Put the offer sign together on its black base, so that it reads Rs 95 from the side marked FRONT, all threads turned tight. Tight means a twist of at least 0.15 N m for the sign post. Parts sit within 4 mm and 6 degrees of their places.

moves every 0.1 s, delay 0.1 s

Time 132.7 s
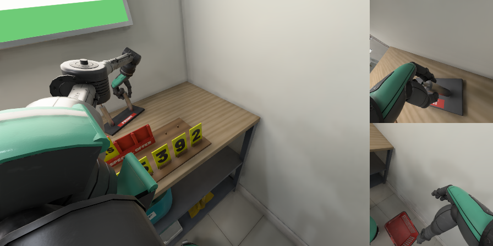C541 R584523209500600499561501579096t515488623i521606624m504606625r487607622l472604602e563523120 L409591420500600500600500507021t515470624i524433626m506435625r490460566l479460559e434534337 E548536

Lt503475491i498513496m500512495
L500499500500504500500r500500497l501500498
L499498500500518500500t503477491i498514495m500512495r500500497l501499498
L498498501500531500500l501499498
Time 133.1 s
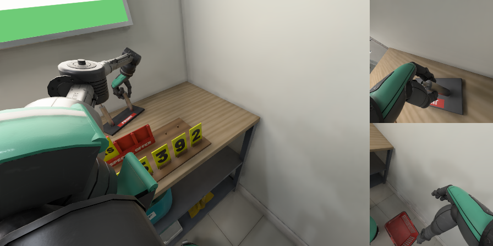C541 R584523209500600499561501579096t515488623i521606624m504606625r487607622l472604602e563523120 L409591420500600500600500497017t515467623i523435625m506436624r490460562l479460556e429533334 E548536

L498498501500540500500r500500497l500500498
L498498501501547500500i498513496r500500497l500500498
L499497501501552500500e458521463
L499497501501554501500t503475490r500499498l500499498
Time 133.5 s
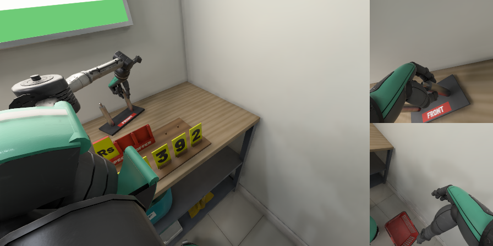C541 R584523209500600499561501579096t515488623i521606624m504606625r487607622l472604602e563523120 L409592420500600499579499438017t515468624i523436625m506437624r490460559l479460553e410539322 E548536

L499497501501554501500
L499497501501553500500
L499497501501552500500r499499499l500499499e492511489
L499497501502550500500
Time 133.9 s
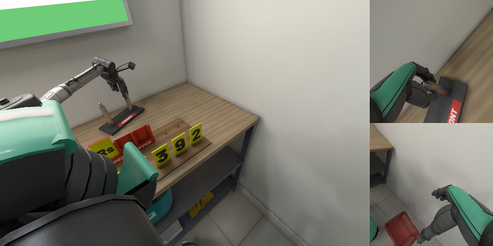C541 R584523209500600499561501579096t515488623i521606624m504606625r487607622l472604602e563523120 L409592420499600498516498401017t515468624i523435625m506437624r490459557l478459552e403544313 E548536

L500497501502548499500
L500497501501545500500r500499499
L501498501500544500500
L501497501501534500500
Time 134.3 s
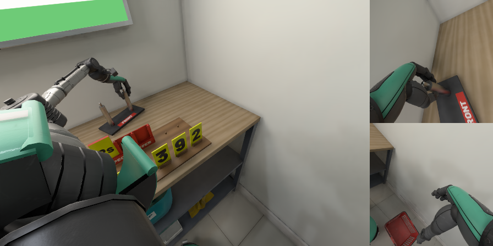C541 R584523209500600499561501579096t515488623i521606624m504606625r487607622l472604602e563523120 L409592420499600498452498412017t515468623i523435625m506437624r490458556l478458551e408542319 E548536

L501496501502518500500
L501496500
hold
hold
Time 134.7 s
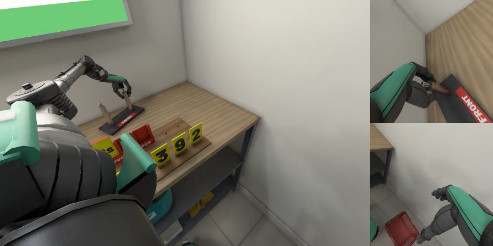C541 R584523209500600499561501579096t515488623i521606624m504606625r487607622l472604602e563523120 L409592420499600500439499421017t516468623i524435625m506437624r490458556l478458551e412540322 E548536

L501496500500499500500t501487496i499507498m500506498
L501497500500497499500t500499500i500501500m500501500
L501497500500490499500t500501500i500499500m500499500
L501498500500481500500t500501500i500498500m500498500
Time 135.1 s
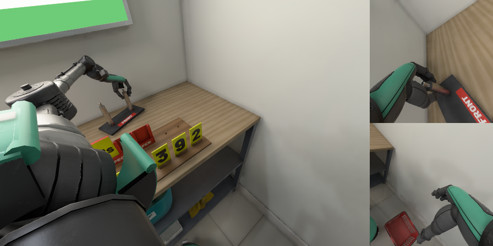C541 R584523209500600499561501579096t515488623i521606624m504606625r487607622l472604602e563523120 L409591420500600499444499417020t515471624i524435625m507437625r490458556l478458551e410540321 E548536

L500499500500469500500t500500499i500497500m500497500e481516478
L499500500500459500500t501501499i500497500m500497500
L500499500500454500500t501502500m500497500
L501500500500453500500t501502500
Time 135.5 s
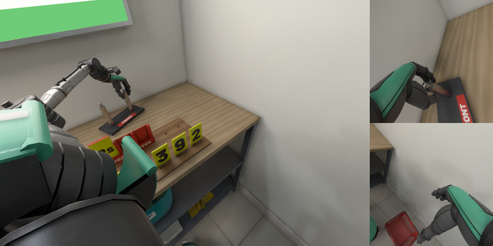C541 R584523209500600499561501579096t515488623i521606624m504606625r487607622l472604602e563523120 L409591420500600499493499400026t515473624i524431625m507433625r490458556l478458551e403544313 E548536

L501501500500452500500
L500501500500450500500e509493512
L500501500500450500500t500501500m500499500r500501502l500501502
L500501500499450500500t499502500r500501504
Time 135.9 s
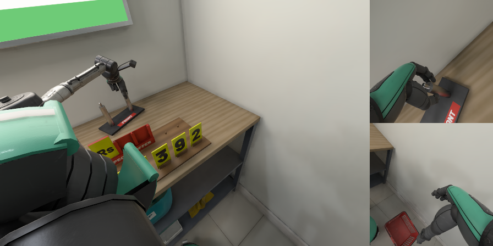C541 R584523209500600499561501579096t515488623i521606624m504606625r487607622l472604602e563523120 L409591421501600500559500419028t516474624i524431625m507432625r490458557l478458551e406541317 E548536

L500502499498450500500i500499500m500499500l501502505
L501501499499450500500m500499500r500501506l500501503
L501501499499454500500
L501501499498459500500r500501504l501502503
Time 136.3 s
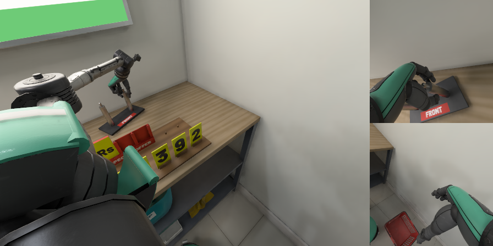C541 R584523209500600499561501579096t515488623i521606624m504606625r487607622l472604602e563523120 L409591421501600501597499475031t515476624i524430625m507431625r490460563l478460556e420535329 E548536

L500501498498465500500r500500502
L501500498499479501500r500500502l501501503
L501500499500492501500
hold
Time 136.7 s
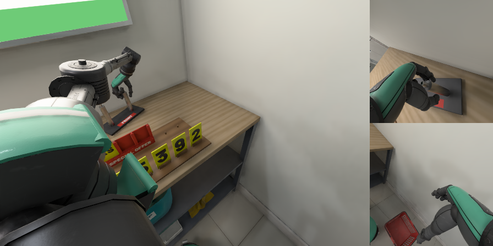C541 R584523209500600499561501579096t515488623i521606624m504606625r487607622l472604602e563523120 L409591420500600500600500507031t515476624i524430625m507430625r490460566l479462559e434534337 E548536

hold
Lt500498500i500503500m500503500
Lt500493500i500508500m500508500
Lt500490500i500511500m500511500
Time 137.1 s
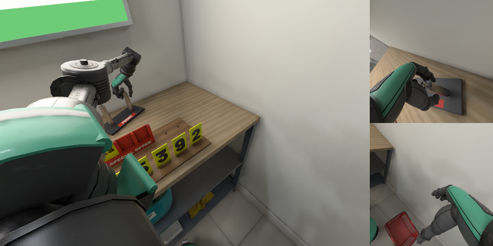C541 R584523209500600499561501579096t515488623i521606624m504606625r487607622l472604602e563523120 L409591421500600500600500507026t515474624i524433625m507433625r490460566l479461559e434534337 E548536

Lt500493501i499500500m499500500
Lt500498499i499501499m499501498r500500499l500499500
L501500500t501487495i499506497m499506496r500500497l500499498
Lt502479490i498514495m500513494
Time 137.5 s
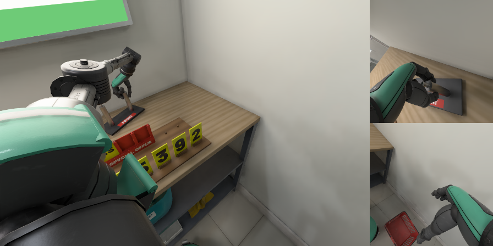C541 R584523209500600499561501579096t515488623i521606624m504606625r487607622l472604602e563523120 L409591420500600500600500507019t515469624i524435625m506435625r490460565l479461559e434534337 E548536

Lr500500497l501500497
L500499500500503500500t502478492i498515496m500513496r500500497l501499498
L499498500500516500500r500500497l501499498
L499497500500529500500i498514496r500500497l500500498
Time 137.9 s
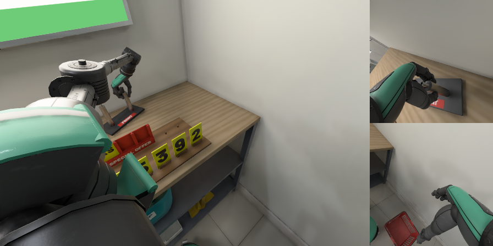C541 R584523209500600499561501579096t515488623i521606624m504606625r487607622l472604602e563523120 L408591420500600500600500499017t515469623i524437625m506437625r490460561l479460555e430534335 E548536

L499498500500538500500t503477491r500500497l500500498
L499498500500545500500
L499497500501550500500t503475491i498512496r500499498l500499498e459519465
L499497500501553500500
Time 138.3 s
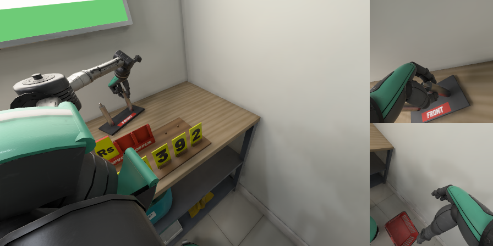C541 R584523209500600499561501579096t515488623i521606624m504606625r487607622l472604602e563523120 L409591420500600499581499441017t515469624i524437625m506438625r490460558l479460553e411538322 E548536

L499498501501554500500
L499497501501553500500r499499499l500499499e483514478
L499497500501551500500
L499497501501550500500
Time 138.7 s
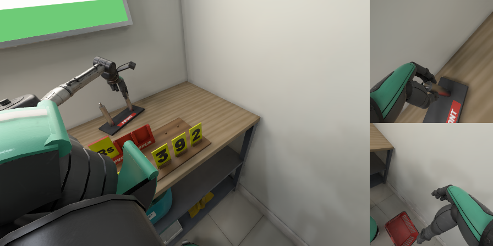C541 R584523209500600499561501579096t515488623i521606624m504606625r487607622l472604602e563523120 L409592420500600498519499402017t516469624i524437625m506438625r490459557l478458552e403545313 E548536

L499497501501549500500t501475490r500499499l500500499
L499498500500546500500e514499518
L500499500500544499500
L500497500501536499500
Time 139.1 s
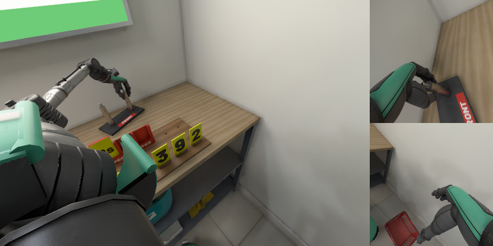C541 R584523209500600499561501579096t515488623i521606624m504606625r487607622l472604602e563523120 L409592420499600498454498411017t515469624i524437625m506438625r490458556l478458551e408544319 E548536

L499496501501520500500
hold
hold
hold
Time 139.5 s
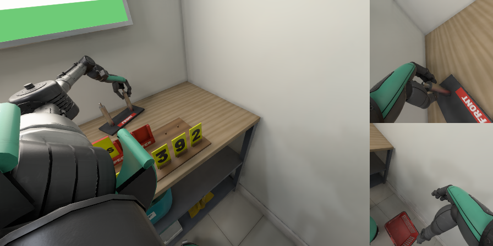C541 R584523209500600499561501579096t515488623i521606624m504606625r487607622l472604602e563523120 L409592420499600499439499421017t516469624i524437625m506438625r490458556l478458551e412540323 E548536

Lt500485495i499508497m500507497
L500497500500497500500t500497500i500501500m500501500
L500497500500489500500t500501500i500499500m500499500
L500498500500480500500t500501500i500498500m500499500
L499499500500468500500t500501499m500498499
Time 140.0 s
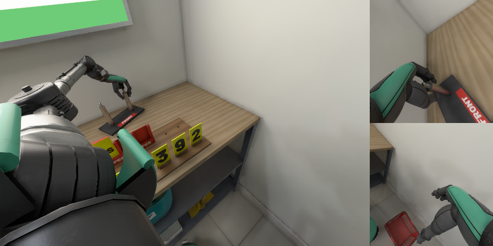C541 R584523209500600499561501579096t515488623i521606624m504606625r487607622l472604602e563523120 L409592420499600499447499415021t516471624i524436626m506437626r490458556l478458551e409543319 E548536

L499499500500459499500t500502500i500497500m500497500
L500499500501454499500t500505500i499495500m500494500r500501502l500501502
L501499500501453500500i499496500r500501504l500501503
L502500500500452500500t500502500l501503504e502496504
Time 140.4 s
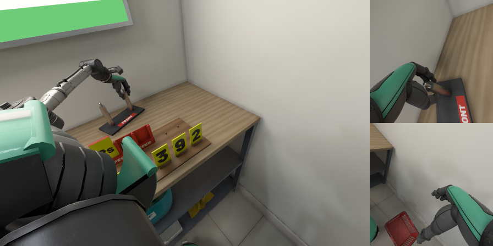C541 R584523209500600499561501579096t515488623i521606624m504606625r487607622l472604602e563523120 L409591421500600499502499400028t515475624i524431625m506432625r490459557l478459552e403544313 E548536

L502500500500451499500r500501506l501501505
L501500501500450499500
L501501500499450500500r500500504l500500503
L501501500499450500500r500500502
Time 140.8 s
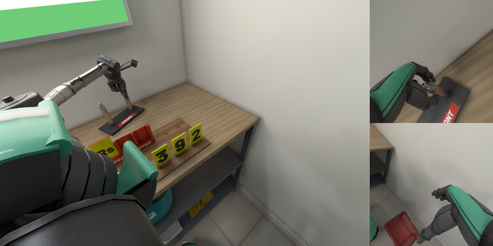C541 R584523209500600499561501579096t515488623i521606624m504606625r487607622l472604602e563523120 L409591421501600500565500424031t515476624i523430625m506430625r490460564l479460557e408540320 E548536

L501501499499450500500r500500502l500500502
L501501499499453500500
L501500499499458500500
L501500499498465499500
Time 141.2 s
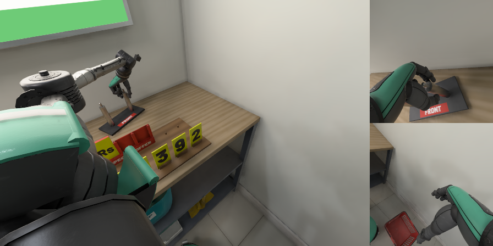C541 R584523209500600499561501579096t515488623i521606624m504606625r487607622l472604602e563523120 L409591421500600501598500482031t515476624i523430625m506430625r490460566l478461559e425534333 E548536

L502500499499479499500
hold
hold
hold
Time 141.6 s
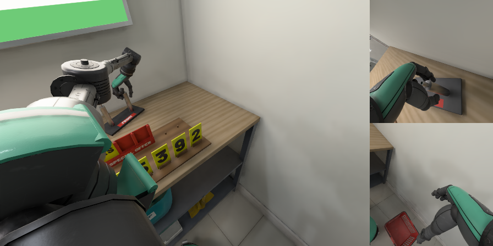C541 R584523209500600499561501579096t515488623i521606624m504606625r487607622l472604602e563523120 L409591421501600500600499507031t515476624i523430625m506430625r490460566l478460559e434534337 E548536

hold
Lt500498501i500504500m500504500
Lt500492501i500509500m500509500
Lt500496500i500504500m500503500
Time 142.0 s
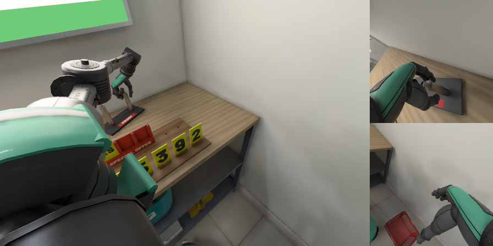C541 R584523209500600499561501579096t515488623i521606624m504606625r487607622l472604602e563523120 L409591421500600500600500507028t515475625i523432626m506432625r490460566l478460559e434534337 E548536

Lt500492498i500504499m500503499r500500499l501500499
Lt501485494i499507497m500506496r500500497l501500498
Lt502476490i498512495m499512494l501500497
L500499500500503500500i498513496r500500497
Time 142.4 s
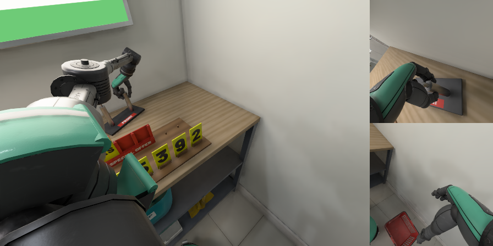C541 R584523209500600499561501579096t515488623i521606624m504606625r487607622l472604602e563523120 L409591420500600500600500507018t515468623i524435625m506435625r490460564l479460558e434534337 E548536

L499498500500516500500t503477491i498515495m499513495r500500497l500500498
L499497500500529501500t503478492r500500497l500500498
L499497500500538500500i498514496r500500497l500500498
L499497500501545500500t502477491i498513496r500500497l501499498
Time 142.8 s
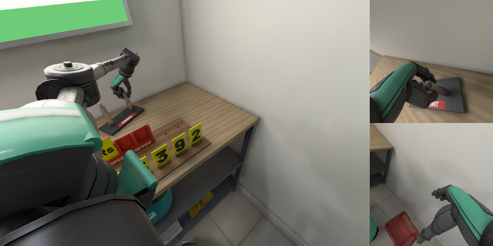C541 R584523209500600499561501579096t515488623i521606624m504606625r487607622l472604602e563523120 L409592420500600499598500480017t516468623i524436625m505437625r490460561l479460555e420535329 E548536

L499497500501551500500
L499497501501553501500t502476491i498512496m501510496r500499498l500499498e465518466
L499497501501553501500
L499497501501553500500
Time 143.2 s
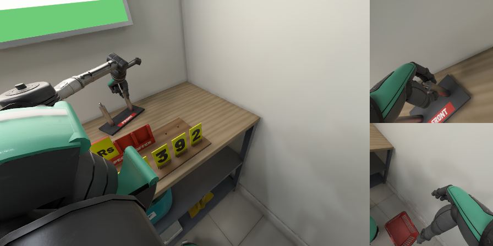C541 R584523209500600499561501579096t515488623i521606624m504606625r487607622l472604602e563523120 L409592420499600499561499421017t515469624i524437625m506437625r490459558l479459553e405541316 E548536

L499497501501552500500r500499499l500499499e490510487
L499497501501550500500
L499497501501548500500
L499497501501545499500r499499499l500500499
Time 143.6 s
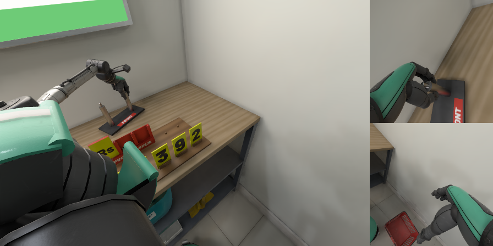C541 R584523209500600499561501579096t515488623i521606624m504606625r487607622l472604602e563523120 L409592420499600498493498400017t516469624i524437625m506437625r490458557l478458552e404544314 E548536

L500498501500543499500
L500497501501537500500
L500496501501522500500
hold
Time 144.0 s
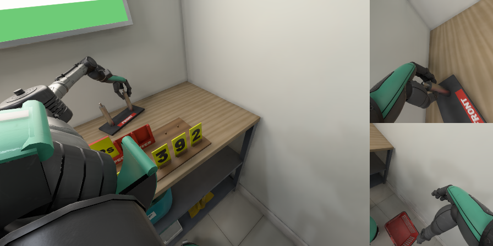C541 R584523209500600499561501579096t515488623i521606624m504606625r487607622l472604602e563523120 L409592420499600499441499420017t516469624i524437625m506437625r490458556l478458551e412539323 E548536

hold
Lt501478491i498511496r500499500
L500496501501497500500t500490497i499505498m500504498
L500497501500489500500t500501500i499500500m500499500r500501500
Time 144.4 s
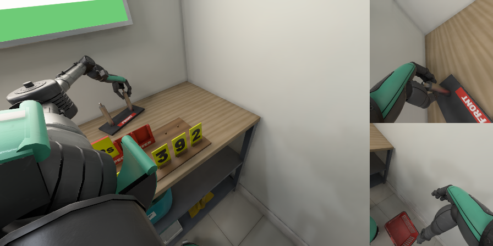C541 R584523209500600499561501579096t515488623i521606624m504606625r487607622l472604602e563523120 L409592420499600499439499421017t517469624i524437625m506437625r490457556l478458551e411539322 E548536

L500497500500480499500t500501500i500499500r500501500
L500498500500468499500t500501500i500498500m500498500e481516479
L500499500500459500500t500501500i500498500m500498500
L500499500501454500500t500503500i500496500m500496500
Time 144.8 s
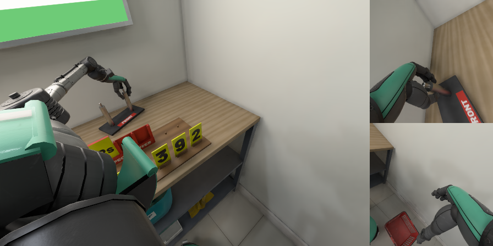C541 R584523209500600499561501579096t515488623i521606624m504606625r487607622l472604602e563523120 L409592421500600499469499405022t516472624i524434625m506435625r490458556l478458551e405545315 E548536

L501500500500453500500t500504500m500495500r500500503l500501504
L501500500500452499500r500501504l500501503
L501500501500451499500t499502500r500501507l501502505
L501501500500450500500l500500503
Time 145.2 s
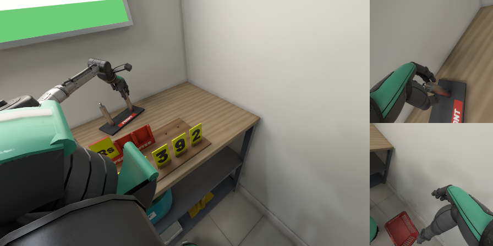C541 R584523209500600499561501579096t515488623i521606624m504606625r487607622l472604602e563523120 L409591420501600500535499406030t516476624i524431625m506430625r490459560l478459554e404542315 E548536

L501501500499450500500r500501505l500499503
L501501499499449500500r500500502l500500502
L501501499498450500500r500500502
L501502499498454500500
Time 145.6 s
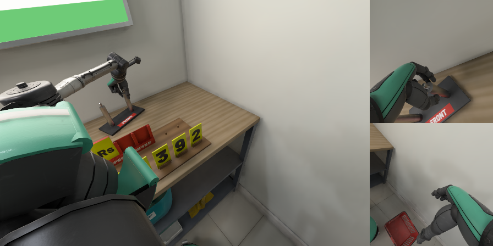C541 R584523209500600499561501579096t515488623i521606624m504606625r487607622l472604602e563523120 L409591421501600501588500452031t515476624i524431625m506430625r490460565l478460558e416536326 E548536

L501502499498459500500l501500501
L501501499499465500500l501500501
L502500499499479500500
L501500499499492500500l500501501
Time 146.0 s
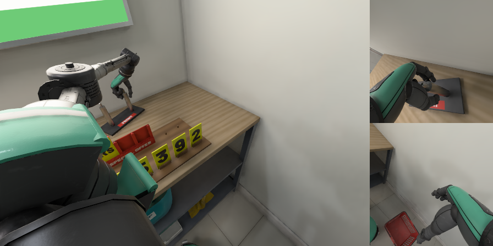C541 R584523209500600499561501579096t515488623i521606624m504606625r487607622l472604602e563523120 L409591421501600501600499505031t515476624i524431625m506430625r490460566l479460559e434534337 E548536

hold
hold
Lt500497500i499503500m500503500
Lt500492500i499509500m500509500
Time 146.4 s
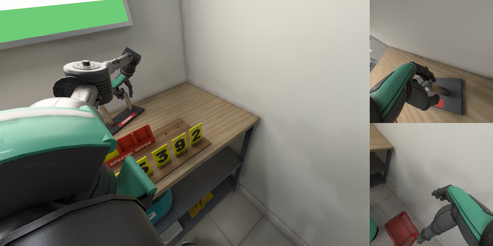C541 R584523209500600499561501579096t515488623i521606624m504606625r487607622l472604602e563523120 L409591421501600500600499507031t515476624i524431625m506430625r490460566l478461559e435535337 E548536

Lt500496500i500504500m500503500
Lt501493499i500503499m500502499r500500499l501500499
Lt501485495i499506497m499506497r500500497l501500497
Lt502476491i498512496m499511495
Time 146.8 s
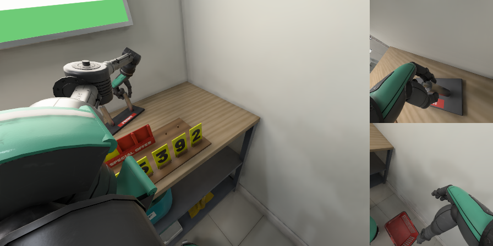C541 R584523209500600499561501579096t515488623i521606624m504606625r487607622l472604602e563523120 L409591421501600500600499507020t515470624i524435625m506435625r490460566l479461559e435535337 E548536

L500499500500503501500i498512496r500500497l501500497
L499498500500516501500t503477491i498514496m500512495r500500497l501500498
L499497500500529500500l501499498
L499497500501538500500i498514496m500512495r500500497l500500498
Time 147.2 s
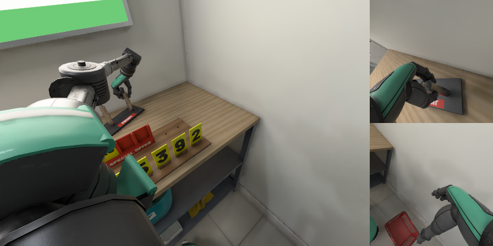C541 R584523209500600499561501579096t515488623i521606624m504606625r487607622l472604602e563523120 L409592421500600499600500493017t515468623i524436625m506436624r490460562l479461555e425534332 E548536

L498497500501545500500l500500498
L498497500501551500500t503476491m500511496r500499497l500500498e457518464
L499497501501554500500
L499497501501554500500e474519471
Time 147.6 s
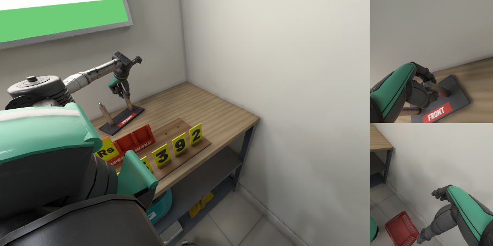C541 R584523209500600499561501579096t515488623i521606624m504606625r487607622l472604602e563523120 L409591420500600499575499434017t515469624i524437625m506437624r490459559l479460553e408539319 E548536

L499497501501553500500t502475490i498512496r500499498l500499499
L499497501501552500500
L499497501501550500500
L499497501501548500500r499499499l500499499e505503504
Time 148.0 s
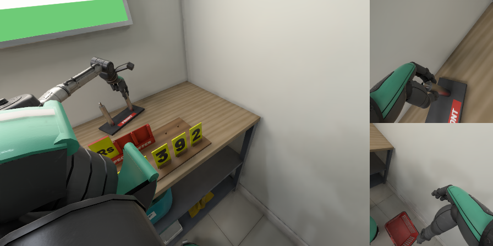C541 R584523209500600499561501579096t515488623i521606624m504606625r487607622l472604602e563523120 L409592420500600498510498401017t516469624i524437625m506437625r490458557l479459552e403543313 E548536

L499497501501545500500
L500498501501543500500
L500497501501537499500
L500496501502522499500
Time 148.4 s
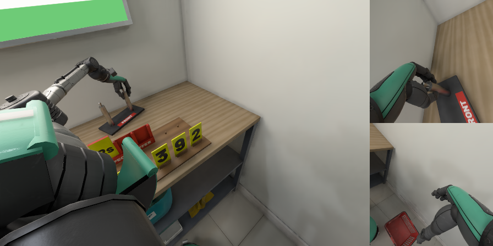C541 R584523209500600499561501579096t515488623i521606624m504606625r487607622l472604602e563523120 L409592420499600498450498414017t516468624i524437625m506437625r490458556l478459551e410540321 E548536

L500496501501508500500
hold
hold
L500496501501499500500t500483494i498508497m500507497
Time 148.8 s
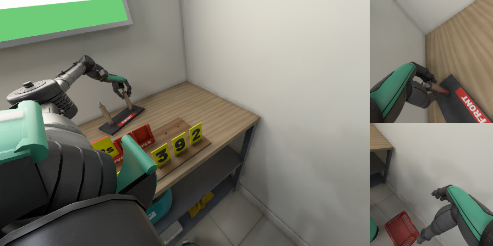C541 R584523208500600499561501579096t515488623i521606624m504606625r487607622l472604602e563523120 L409592420499600499439499421017t517468624i524437625m506437625r490458556l478459551e412539323 E548536

L500497501501497500500t500496499i500502499m500502499
L500497500500490499500t500501500i500499500m500499500
L500497500500481499500t500501500i500499500m500498500
L500498500500468500500t500501500i500498500m500498500e480514477
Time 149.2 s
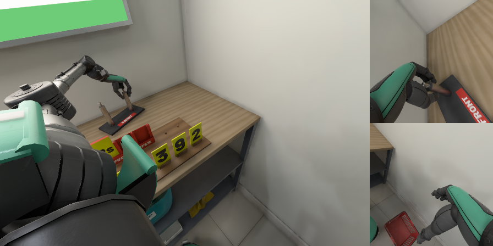C541 R584523209500600499561501579096t515488623i521606624m504606625r487607622l472604602e563523120 L409591420500600499444499417020t516471624i524436625m506437625r490458556l478459551e410540321 E548536

L500499500500459500500t500501500i500497500m500497500
L501499500501454500500t500505500i500495500m500495500r500501502l500501501
L501500500500453500500t499505500i500497500r501503503l501503503
L501500501500452499500r500501506l501502505e502496503
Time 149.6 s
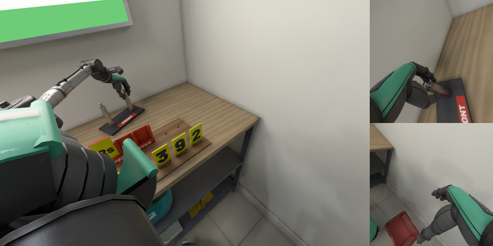C541 R584523209500600499561501579096t515488623i521606624m504606625r487607622l472604602e563523120 L409591420500600499501499400028t516474624i524431625m506432625r490458557l478459551e403543313 E548536

L501501501500451499500t499501500i499500500r500501504
L501501500500450500500r500500503l500500502
L501500500499450500500r500500502l500500502
L501500499499449500500r500500502
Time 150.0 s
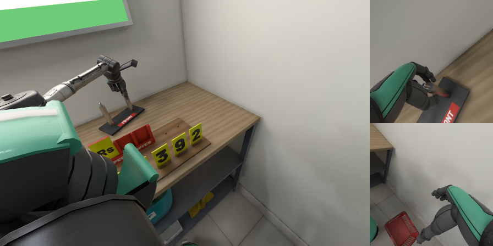C541 R584523209500600499561501579096t515488623i521606624m504606625r487607622l472604602e563523120 L409591421501600500565500424031t515476624i524430625m506430625r490460562l478461556e408539320 E548536

L501501499499450500500r500500502
L501501499499454500500r500500502l501500502
L501501499498459500500r500500502
L501501499498465500500l500500502
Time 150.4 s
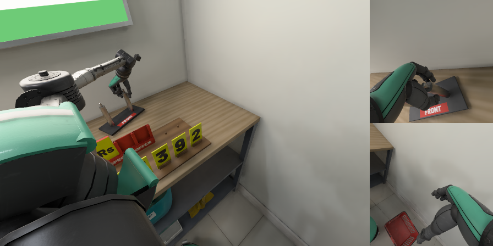C541 R584523209500600499561501579096t515488623i521606624m504606625r487607622l472604602e563523120 L409591421500600501598500481031t515476624i523430625m506430625r490460565l479461558e425534332 E548536

L502501499499479500500r500500501
L501500499499492500500
hold
L500499499500500500500
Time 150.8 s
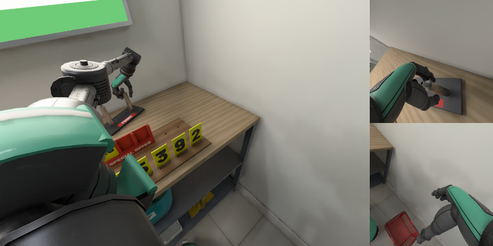C541 R584523209500600499561501579096t515488623i521606624m504606625r487607622l472604602e563523120 L409591421500600500600500507031t515476624i523430625m506430625r490460566l478461560e435534337 E548536

hold
hold
Lt500497500i500503500m500503500
Lt500491500i500508500m500508500
